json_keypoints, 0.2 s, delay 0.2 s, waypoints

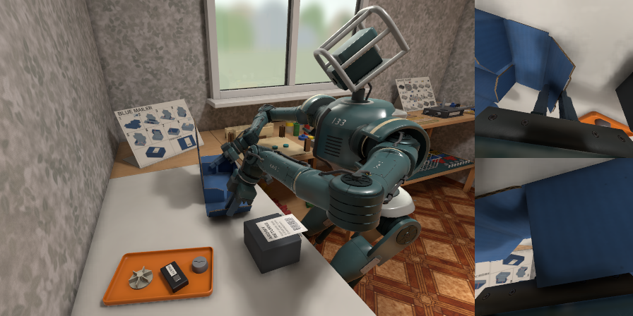R 526 -215 51, 85 7 -53, -8 100 0, 2. L 485 118 45, 43 -13 -89, -8 98 -18, 19. Base. Camera 536 751 495, -12 -91 -40, -99 14 -3
{"right": {"points": [424.3, -222.9, 114.5, 526.6, -225.8, 50.9, 525.0, -204.2, 50.9]}, "left": {"points": [433.7, 133.5, 152.1, 483.9, 137.4, 41.4, 486.9, 99.2, 48.3]}, "base": [0.0, 0.0, 0.000]}

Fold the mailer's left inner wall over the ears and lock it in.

{"right": {"points": [428.5, -222.9, 103.4, 528.1, -224.8, 35.7, 526.5, -204.4, 35.8]}, "left": {"points": [436.8, 114.6, 166.9, 487.2, 106.7, 57.8, 488.7, 87.2, 61.7]}, "base": [0.2, -0.5, 0.000]}
